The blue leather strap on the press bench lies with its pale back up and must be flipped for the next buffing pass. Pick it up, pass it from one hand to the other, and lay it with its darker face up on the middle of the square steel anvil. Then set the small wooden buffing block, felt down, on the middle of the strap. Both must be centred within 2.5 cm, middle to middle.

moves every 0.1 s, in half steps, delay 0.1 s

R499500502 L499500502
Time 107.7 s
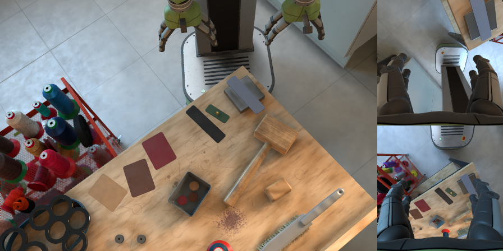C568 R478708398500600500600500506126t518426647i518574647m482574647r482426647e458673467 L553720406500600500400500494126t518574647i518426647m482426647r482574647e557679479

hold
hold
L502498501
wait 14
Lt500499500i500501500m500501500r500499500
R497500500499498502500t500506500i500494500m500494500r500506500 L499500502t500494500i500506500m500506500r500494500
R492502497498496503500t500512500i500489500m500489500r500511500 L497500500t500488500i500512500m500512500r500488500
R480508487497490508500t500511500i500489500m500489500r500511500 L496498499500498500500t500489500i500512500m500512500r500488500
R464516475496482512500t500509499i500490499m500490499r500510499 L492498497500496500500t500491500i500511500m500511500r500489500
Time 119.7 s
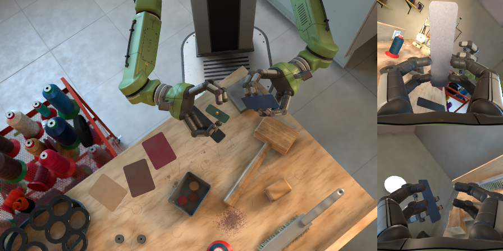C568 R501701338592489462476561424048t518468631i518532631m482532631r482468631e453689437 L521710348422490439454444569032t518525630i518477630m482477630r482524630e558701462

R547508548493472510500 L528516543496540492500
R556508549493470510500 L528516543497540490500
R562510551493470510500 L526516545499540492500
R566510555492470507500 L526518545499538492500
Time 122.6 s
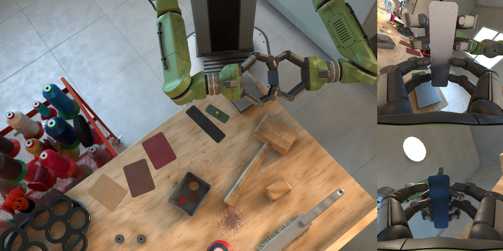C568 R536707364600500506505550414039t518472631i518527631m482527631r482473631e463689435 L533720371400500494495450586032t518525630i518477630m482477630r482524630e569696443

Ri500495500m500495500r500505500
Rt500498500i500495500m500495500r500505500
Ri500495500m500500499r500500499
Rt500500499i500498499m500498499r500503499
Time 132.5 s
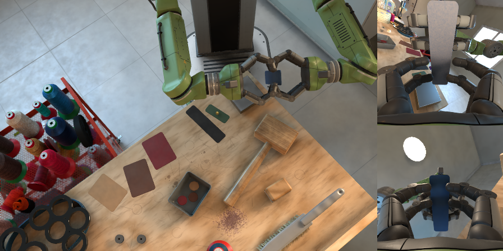C568 R536707364600500506505550414024t518478629i518518629m482523630r482476631e463689435 L533720371400500494495450586042t518530631i518472631m482477630r482523629e569696443

Lt500501500
Lt500499500r500502501
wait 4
L498498503
hold
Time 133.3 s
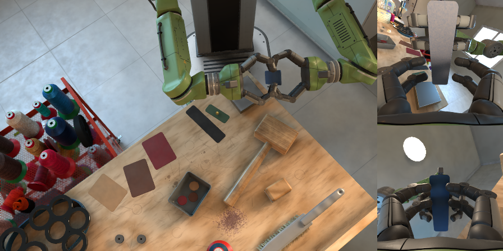C568 R536707364600500506505550414024t518478629i518518629m482523630r482476631e462689435 L533720371400500494495450586050t518533632i518467632m482468632r482532632e569696443

hold
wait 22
L502498501
L509498502
R497500500 L525498504
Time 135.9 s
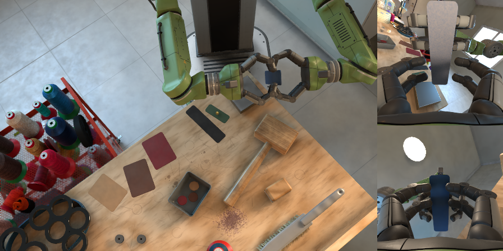C568 R536707364600500506505550414024t518478629i518518629m482523630r482476631e462689435 L533720371400500494495450586050t518533632i518467632m482468632r482532632e569696443

R494502501500502503500 L539496504
R493506500503504512500 L549484504
R491510498503506522500 L551472506
R490514500504508531500 L542460507
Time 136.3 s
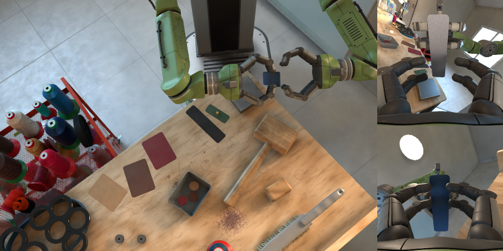C568 R535708363600506504500552414024t518478629i518518629m482523630r482476631e462689435 L542718371400500494495450586050t518533632i518467632m482468632r482533632e572694441

R492516501506508535500 L529454504500500497500
R494514501508510539500 L519460502501498496500
R496510502508510539500 L510474500504498495500
R499504504507510538500 L507488500506494492500
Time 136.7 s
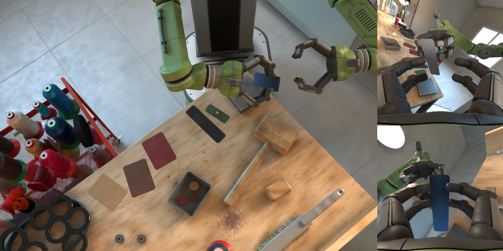C568 R533712363595531498481553418024t518478629i518518629m482523630r482476631e462687439 L548710372400502493493449586050t518533632i518467632m482468632r482533632e574692442

R502500507507510538500 L510494497504492488500
R502496511507510538500 L513496500506490485500
R500492513508510539500 L516496499509488482500
R500492513508510539500 L517498500510488480500
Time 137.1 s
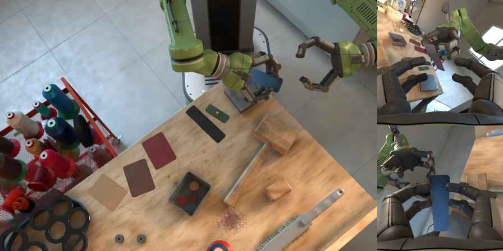C568 R533714364582556494461550423024t518478629i518518629m482523630r482476631e463684442 L551710371402512487483446583050t518533632i518467632m482468632r482533632e574692444

R499496514507510538500 L520496500509488482500
R499508514507508538500 L520496500510488483500
R496520515510508537500 L517496500509490484500
R494534515508510539500 L513496500505492486500
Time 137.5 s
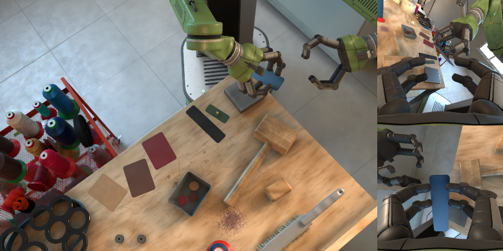C568 R533715366563577493443540429024t518478629i518518629m482523630r482476631e467679443 L555710370406526480468444576050t518533632i518467632m482468632r482533632e573692448

R491546516507510538500 L509498502503494490500
R489552514507510538500 L505500504502496494500
R486556515508510539500 L503498502
R483558512507510538500
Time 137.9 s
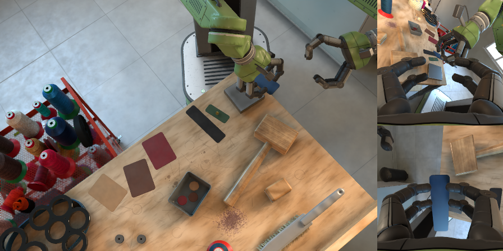C568 R530726369539592494428526436024t518478629i518518629m482523630r482476631e471677442 L557710370408533477462444574050t518533632i518467632m482468632r482533632e572692449

R480562510507510538500
R477564510508510536500
R477564510506508535500
R481566508504506528500
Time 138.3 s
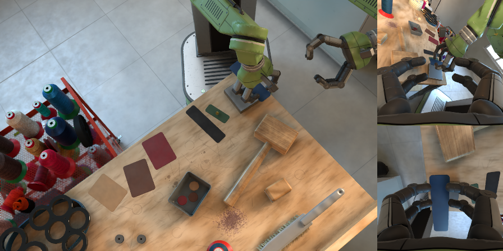C568 R526739371512599498419509442024t518478629i518518629m482523630r482476631e476676438 L558710370408533477462444574050t518533632i518467632m482468632r482533632e573691449

R485566506503504520500
R491562506
R495554504500502503500
R496544502
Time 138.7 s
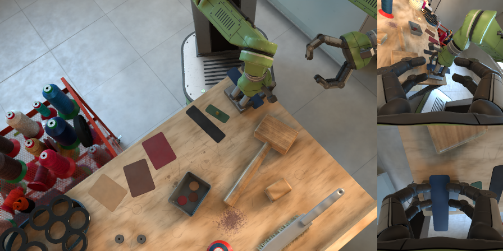C568 R523753372500600500417500445024t518478629i518518629m482523630r482476631e480679435 L558710370408533477462444574050t518533632i518467632m482468632r482533632e573691449

R499532502
R499516502
R499506502
hold
